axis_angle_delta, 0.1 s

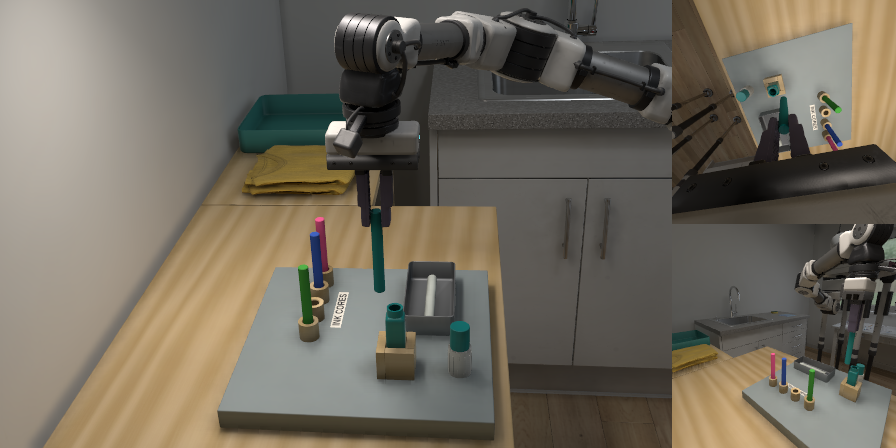R 657 443 260, 1 0 -100, 96 29 1, 14. Base. Camera 282 1298 727, 40 -79 -45, -90 -42 -6

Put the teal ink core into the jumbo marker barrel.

position: -2.2 1.0 -0.4; rotation: 0.56 0.81 0.16 0.2; gripper: 1.2
base: 0.0 0.0 0.0
